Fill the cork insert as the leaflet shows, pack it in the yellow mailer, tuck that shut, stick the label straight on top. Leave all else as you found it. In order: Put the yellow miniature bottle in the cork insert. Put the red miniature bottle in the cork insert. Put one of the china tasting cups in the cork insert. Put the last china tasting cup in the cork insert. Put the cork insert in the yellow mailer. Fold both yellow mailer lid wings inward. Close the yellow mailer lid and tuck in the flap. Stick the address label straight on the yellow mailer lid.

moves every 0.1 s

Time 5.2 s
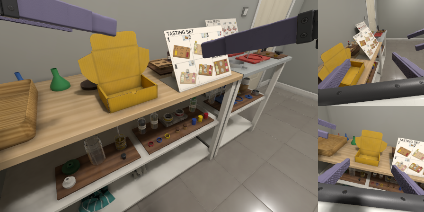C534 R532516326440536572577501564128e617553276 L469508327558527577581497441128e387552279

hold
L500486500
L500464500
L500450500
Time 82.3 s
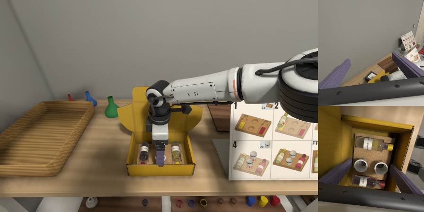C534 R501618343501600503501503400117e557524299 L469478327558527577581497441128e396526286

hold
R500500500500500500503
hold
R500494500
R500482500
R500472499
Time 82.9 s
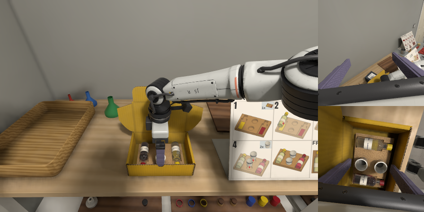C534 R501615343501600504501504400120e558522298 L469478327558527577581497441128e396526286

R500469498
R500467491
R500465479
R500472478
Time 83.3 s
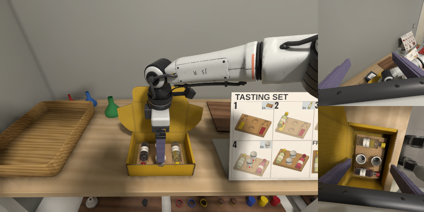C534 R501600338501600504501504400120e561513295 L469478327558527577581497441128e396526286

R501487488
R500498497
hold
hold
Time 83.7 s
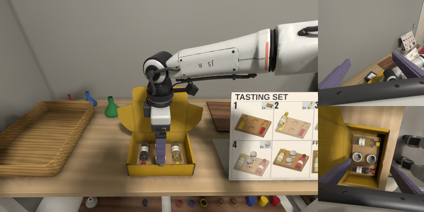C534 R502597335501600504501504400120e562510294 L469478327558527577581497441128e396526286

hold
hold
Le488495490
Le478490480
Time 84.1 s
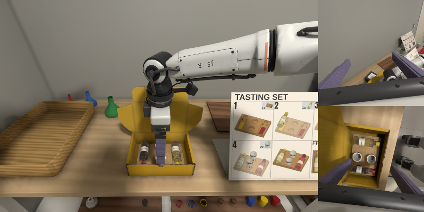C534 R501597335501600503501503400120e562510294 L469478327558527577581497441128e394526284

Le476488476
Le478488475
Le480487475
Le483488476
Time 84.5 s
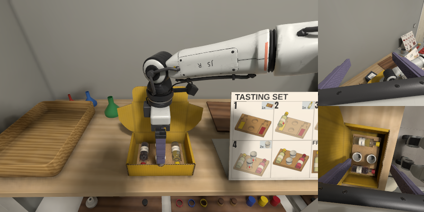C534 R501597335501600503501503400120e562510294 L469478327557527577581497441128e385520274

Le485488476
Le487489477
Le489488478
Le492489480
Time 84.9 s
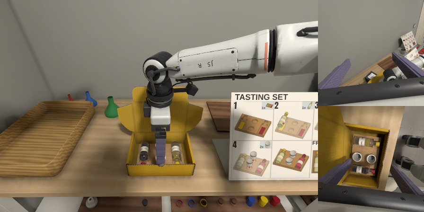C534 R501597335501600503501503400120e562510294 L469478327558527577581497441128e380515264

hold
hold
hold
hold
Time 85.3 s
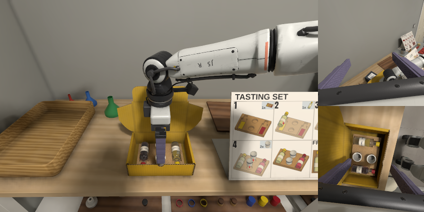C534 R501597335501600503501503400120e562510294 L469478327558527577581497441128e379513261

hold
R507493501499486500494 L499522507497503509460
R514486502499471500500 L497545514493507518460e502503506
R518484502500466500500 L496554518491509522460
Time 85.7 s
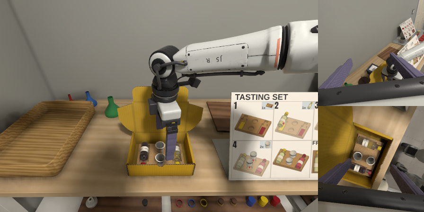C534 R505593336500600503529503404115e566510294 L468490331557542571576506435104e379514262

R517484501500466499500 L496554517491509522460
R517484501499466499494 L496553515491510521460
R517484502499466499500 L495552515491511520460
R517485502500466500494 L495552516491511519460
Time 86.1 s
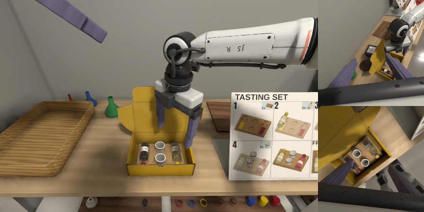C534 R513586337499600502572502431102e574510293 L466513338550567555561518423084e383516269

R517484501500466500500 L495552516491512519460
R517484501500466499494 L494551515490513518460
R517484502500466499500e512497495 L494551515490513518478e518502519
R516485502500466500494 L494551515490514517500e520502519
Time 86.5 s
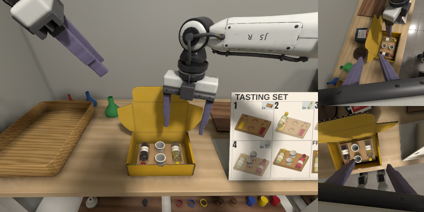C534 R520579337498600502597502476090e581509291 L463536344538586534538519410042e389518277

R517484502500467500500 L494550514489514516500
R517484502500467500494 L494549514489514515500
R517485503500466499500 L493549515489515515500
R516486504500466499494 L493548516489515514500
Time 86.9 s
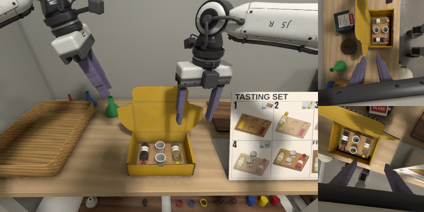C534 R527572338498600501597502526078e586510289 L460557351523597511513508401029e401521287

R516487505500466500500 L494545518489514512500
R516489507500466500494 L496538524493509508500
R515491509500466500500 L498528526497504504500
R514494512500466500494 L499515518
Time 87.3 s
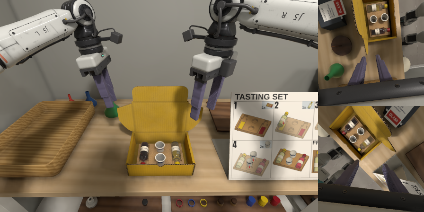C534 R534567342497600500571502570066e589511289 L459572360514599498501498400029e416525295

R513497516501466500500
R512499518501466500494 L500499502
R512500519501466500500
R512501521501466500494e490503506
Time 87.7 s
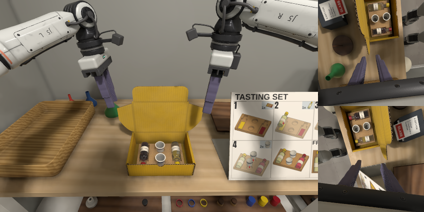C534 R540567350496600499528502596054e587515291 L459573361514599499502499400029e418525296

R512503523501467500500
R508510529501476500494
R504516532501487500500
R501513521501495499494
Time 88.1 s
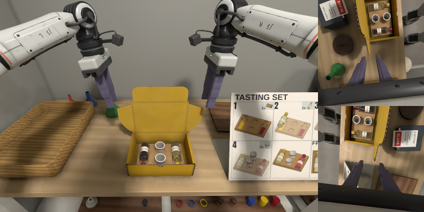C534 R543572362496600498498502600042e578518295 L459573361514599500502499400029e417525296

hold
R500499501501500500494
hold
R500500500500500500494
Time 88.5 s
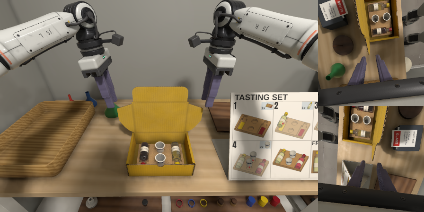C534 R543572362496600499497501600036e576519296 L459573361514599500502499400029e417525296

hold
R500500500
R499506501 L500506500
R498516501 L501516501
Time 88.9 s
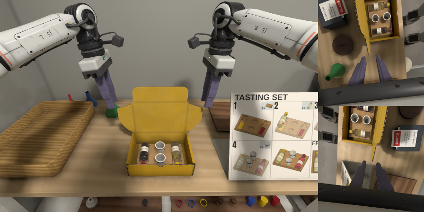C534 R542574363496600499497501600030e576520296 L459575361514599500502499400029e417526296

R498524501500499499500 L502524501
R499528501 L503527501
R499528500500500500500 L504527500
R499528499 L504527500
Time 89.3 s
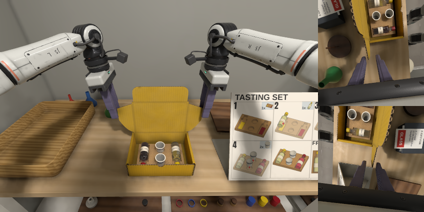C534 R542586363497600499497501600030e578525297 L460586361514599499502499400029e416531297

R499521499500500500494 L503520500500500500494
R500510500 L501510500
hold
L500500499500500500494
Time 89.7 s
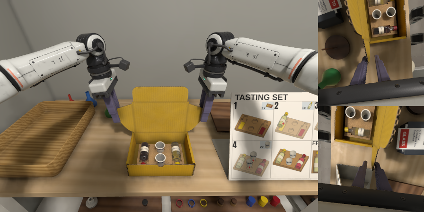C534 R542590363497600499497501600024e579527297 L461590361514599499502499400017e415534297

R500500500500500500494
L500499500500500500494
R500500500500500500494
L500500500500500500497
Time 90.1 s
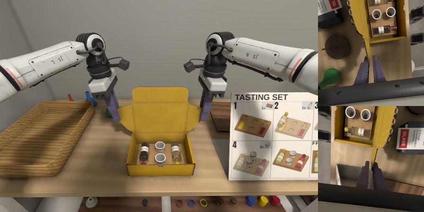C534 R542590363497600499497501600012e579527297 L461590361514599499502499400007e415534297

R500500500500500500496
L500500500500500500497
R500500500500500500497
hold
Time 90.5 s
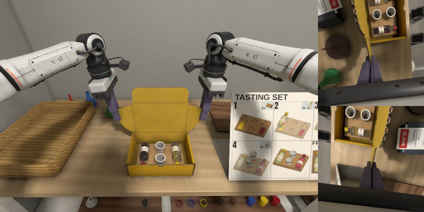C534 R542590363497600499497501600002e579527297 L461590361514599500502499400002e415534297

hold
L500500500500500500497
R500500498500505500500 L501500498500496500500
R500500493500513500500 L501500493500488500500
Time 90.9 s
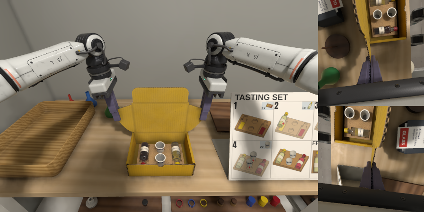C534 R542590362497600499502501600002e580527297 L461590360514599500507499400002e414534296

R499500490501518500500 L501500490500482500504
R498500489501519500500 L502500489500480500500
R497500489501520501500 L503500490500480500500
R496500489501520501500 L504500490501481499500
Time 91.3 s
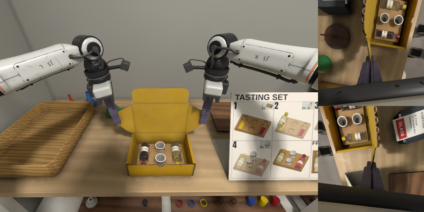C534 R541590357497600502531499595002e586526295 L462590356513599506536501407002e408534294

R496500489501520501500 L505500489501481499500
R495500489501520501500e508493495 L505500489501480499500
R494501490502520501500 L506501490502480499500e492495495
R493501490503520501500 L507501490502481499500
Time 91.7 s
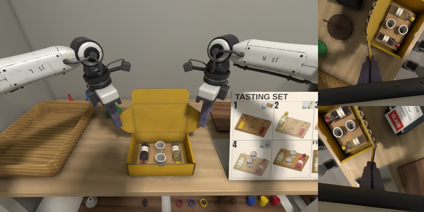C534 R539590353498600506558496581002e590523293 L464590352511599513561504421002e403532291

R493501490503520501500 L508501490502481499500
R492501491503519502500 L508501491503480499500
R492502491503519502500 L508502491503480498500
R491502491504520502500 L509502492504481498500
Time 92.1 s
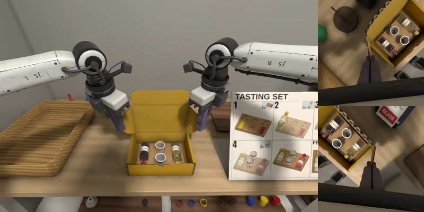C534 R536591348498599512580494560002e593521291 L467591347508598521582505443002e401531290

R490502492504520502500 L509502492504481498500
R490503492505519503500 L509503493504481498500
R490503493505519503500 L510503494505481497500
R490503493505519503500 L510503494505481497500
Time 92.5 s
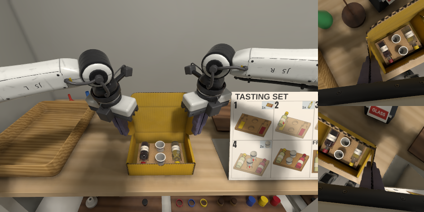C534 R532592345499598518593494537002e595520290 L470592345505596528594506466002e401531290

R490504494506519504500 L510504494506481496500
R489504495506519504500 L510504495506481496500
R489504495506519505500 L511504495506481496500
R489505496506519505500e495494501 L511505496506481495500
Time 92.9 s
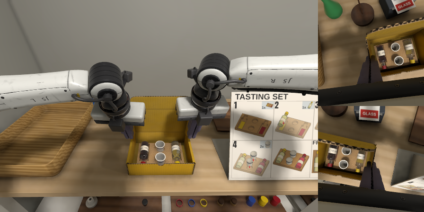C534 R528594343499596529600499505002e594519289 L475594342500592540600501499002e404531291

R492506496508515504500 L508506496508485496500
R496508495511507502500 L503508495511493498500
R500510494513502500500 L500510495513499500500
R500510495513500500500 L500510495513500500500
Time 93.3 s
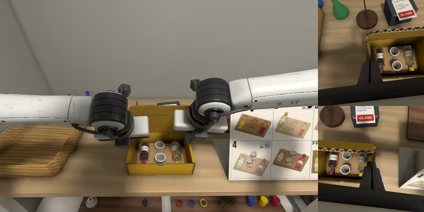C534 R526598341500589546600503495002e595518289 L477598341498583555600497508002e404534292

R500510496513499500500 L499510495512500501500
R501511496513499499500 L499511495512501501500
R502511496512498499500 L499510496512502502500
R502510497511497498500 L498510497511503503500
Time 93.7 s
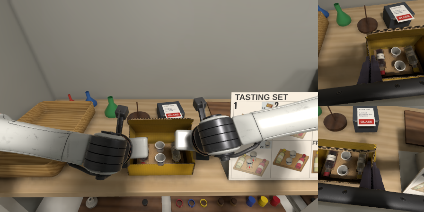C534 R527603339499578562600503498002e596520289 L477602339498571570600498505002e404539292

R502507498509497498500 L499507498509503502500
hold
hold
hold
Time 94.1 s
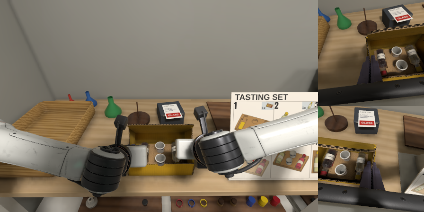C534 R527604339499575567600501500002e596523290 L476604338499567574600499503002e404541292

L500500500500500500514
hold
hold
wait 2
L500500500
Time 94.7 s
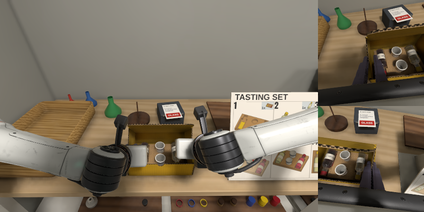C534 R527604339499575566600501500002e596522290 L476604338499567574600499503016e404541292

L499499493500501501500e501496500
Re498497500 L497497481e499495499
L487494480500502502538
L471492491500505502500
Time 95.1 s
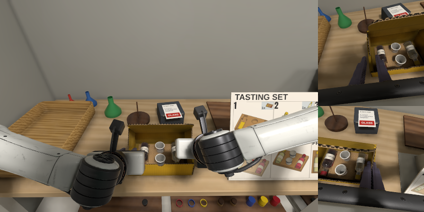C534 R527604339499575566600501500002e595522290 L475603333499567574600500501027e402539291

L470483504501512504500
L484469513501522507500
L497457517501529509500e461471459
R500501499 L501452517502531509500e470471460
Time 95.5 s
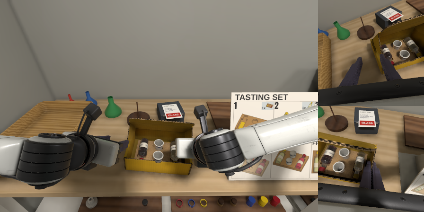C534 R527604339498575566600502500002e596522290 L466591336515567573595510472054e383531275

R500501499501500499504 L502454516502531508500
R500501500 L502458515502530508500
L504459514502530509500e494482483
L510462513502531509500e503483496
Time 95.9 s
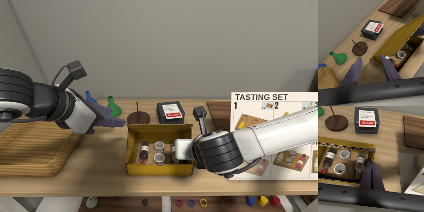C534 R527604339499574567600500500002e595521290 L467571343537568563572522434054e377522263

L521467511502531509500e511486510
L535477507502530509500e521487523
L547488502502527508500
L553498500502522506500
